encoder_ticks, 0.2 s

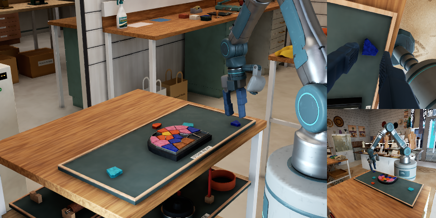R joints 54 32 109 -6 48 -113, 306 -401 941, -17 10 -98, -88 44 20, 41. Torso joints 211. Base. Camera 134 1070 1516, 29 -89 -35, -95 -30 -1
2657,2417,3289,1983,2598,764,41,211,0,0,2048

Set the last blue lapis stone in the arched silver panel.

2656,2423,3290,1980,2592,769,41,211,0,0,2048
